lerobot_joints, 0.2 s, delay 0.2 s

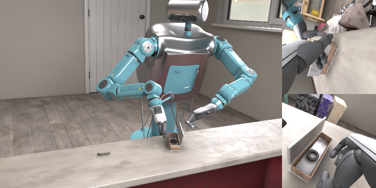R joints 29 47 -16 124 21 -76 63, 569 -298 25, 9 20 -98, 92 -39 0, 23, tips 16 21 106, 17 73 107, 6 43 73. L joints 90 4 -80 68 93 -42 -77, 614 -152 44, 37 -32 -88, 45 88 -13, 0, tips 65 -96 80, 22 -61 92, 5 -62 96. Torso joints 20. Camera 1636 -886 557, -88 39 -27, 39 92 4
{"right_j1.pos": 29.1, "right_j2.pos": 46.7, "right_j3.pos": -16.2, "right_j4.pos": 124.5, "right_j5.pos": 21.0, "right_j6.pos": -75.6, "right_j7.pos": 63.2, "right_grip.pos": 24, "right_thumb_x.pos": 16.4, "right_thumb_y.pos": 20.7, "right_thumb_z.pos": 106.0, "right_index_x.pos": 16.5, "right_index_y.pos": 73.3, "right_index_z.pos": 107.3, "right_middle_x.pos": 6.1, "right_middle_y.pos": 43.4, "right_middle_z.pos": 73.3, "left_j1.pos": 89.9, "left_j2.pos": 3.6, "left_j3.pos": -80.5, "left_j4.pos": 67.8, "left_j5.pos": 92.8, "left_j6.pos": -41.8, "left_j7.pos": -76.6, "left_grip.pos": 0, "left_thumb_x.pos": 64.6, "left_thumb_y.pos": -95.9, "left_thumb_z.pos": 79.8, "left_index_x.pos": 22.4, "left_index_y.pos": -61.1, "left_index_z.pos": 91.8, "left_middle_x.pos": 4.9, "left_middle_y.pos": -62.0, "left_middle_z.pos": 96.0, "t1.pos": 19.9}

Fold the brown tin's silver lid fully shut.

{"right_j1.pos": 26.2, "right_j2.pos": 45.1, "right_j3.pos": -16.2, "right_j4.pos": 122.0, "right_j5.pos": 19.0, "right_j6.pos": -69.9, "right_j7.pos": 63.5, "right_grip.pos": 24, "right_thumb_x.pos": 16.0, "right_thumb_y.pos": 20.6, "right_thumb_z.pos": 106.0, "right_index_x.pos": 17.0, "right_index_y.pos": 73.1, "right_index_z.pos": 107.3, "right_middle_x.pos": 6.1, "right_middle_y.pos": 43.4, "right_middle_z.pos": 73.4, "left_j1.pos": 88.9, "left_j2.pos": 1.6, "left_j3.pos": -79.7, "left_j4.pos": 65.5, "left_j5.pos": 92.8, "left_j6.pos": -40.5, "left_j7.pos": -79.7, "left_grip.pos": 0, "left_thumb_x.pos": 64.4, "left_thumb_y.pos": -96.0, "left_thumb_z.pos": 79.6, "left_index_x.pos": 22.4, "left_index_y.pos": -61.2, "left_index_z.pos": 91.9, "left_middle_x.pos": 4.9, "left_middle_y.pos": -62.3, "left_middle_z.pos": 96.4, "t1.pos": 19.8}
